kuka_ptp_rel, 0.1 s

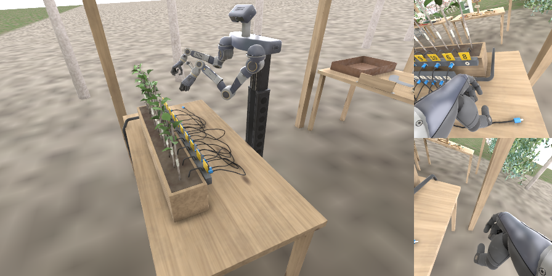R joints 97 63 -64 84 76 -73 1, 423 -544 220, 10 28 -96, 94 -35 0, 16, tips 17 25 106, 17 69 107, 7 44 74, -10 40 66, -21 39 60. L joints -53 44 0 81 -27 -95 78, 472 -182 213, 11 -41 -91, -90 -43 9, 16, tips 17 -25 106, 17 -69 108, 6 -44 74, -10 -40 66, -22 -39 59. Torso joints 687. Base. Camera 947 1468 854, -31 -78 -55, -92 39 -5

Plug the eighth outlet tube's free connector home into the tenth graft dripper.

L: PTP_REL {A1 -0.75, A2 0.39, A3 -1.04, A4 -0.98, A5 0.22, A6 1.15, A7 -1.28}
